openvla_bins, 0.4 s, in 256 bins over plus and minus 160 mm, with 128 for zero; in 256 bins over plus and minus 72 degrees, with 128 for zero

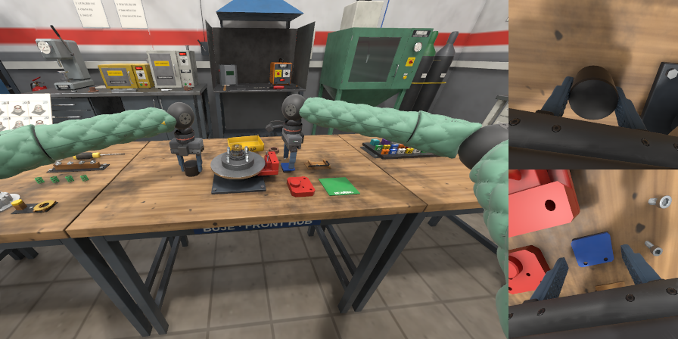R 140 -39 756, 0 85 53, -10 -52 85, 78. L -250 -6 740, 0 85 53, 100 3 -4, 58. Base. Head -6 31. Camera 409, 0 -85 -53

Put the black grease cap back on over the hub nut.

128 128 128 128 128 128 182 128 124 126 128 128 128 110 128 128 128 128 128
